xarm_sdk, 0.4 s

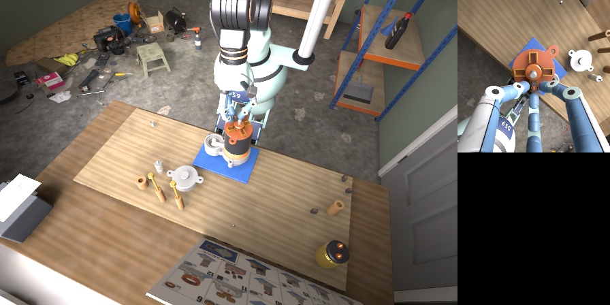R 367 83 1000, 14 12 -98, 25 -97 -8, 16, tips 0 -17 147, 15 10 147, -11 7 145. Base. Camera 782 206 1438, -54 -17 -82, -36 93 4
arm.set_servo_cartesian([367.4, 82.5, 1000.2, -175.3, -9.3, 13.6])
arm.set_gripper_position(95)
arm.move_thumb(0.0, -16.9, 146.6)
arm.move_index(14.8, 10.0, 146.5)
arm.move_middle(-11.2, 6.7, 145.2)
base.move(0.0, 0.0, 0.0)

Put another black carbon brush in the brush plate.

arm.set_servo_cartesian([367.4, 82.5, 1007.2, -175.3, -9.3, 13.6])
arm.set_gripper_position(116)
arm.move_thumb(0.0, -17.7, 146.6)
arm.move_index(15.4, 9.2, 146.4)
arm.move_middle(-14.8, 8.3, 146.7)
